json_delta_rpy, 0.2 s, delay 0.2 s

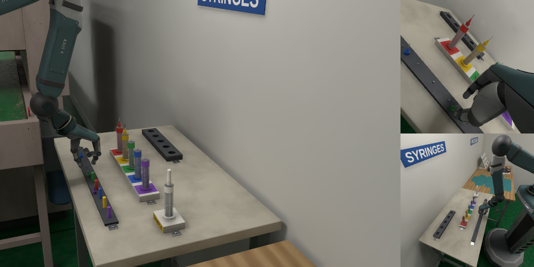R 398 -30 60, 0 0 -100, 99 -14 0, 13, tips 15 27 124, 15 67 125, 6 44 74. Base. Camera -145 -1120 597, 64 69 -34, 74 -67 3

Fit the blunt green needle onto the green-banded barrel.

{"arm": {"position": {"x": 0.5, "y": -0.5, "z": -17.9}, "grip": 0.06, "thumb": {"thumb_x": 0.0, "thumb_y": 2.4, "thumb_z": 0.0}, "index": {"index_x": 0.1, "index_y": -1.9, "index_z": 0.0}}}
